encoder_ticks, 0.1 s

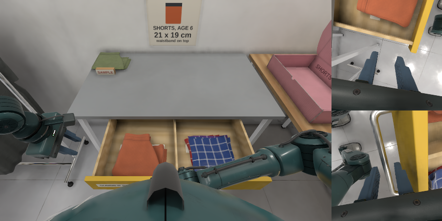R joints 53 24 -106 120 36 -86 15, 253 -51 729, 15 -1 -99, 99 0 15, 27. L joints 76 82 -95 130 73 -60 -40, 359 284 875, 21 -19 -96, -98 0 -22, 32. Torso joints 391. Base. Head 0 48. Camera 108 0 1317, 67 0 -74, 0 -100 0
2650,2324,839,3413,2461,1073,2213,27,2909,2978,967,3524,2881,1363,1589,32,391,0,0,2048,2047,2594

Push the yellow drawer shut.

2648,2321,822,3391,2451,1096,2215,27,2910,2979,968,3525,2883,1361,1589,32,390,0,0,2048,2048,2594
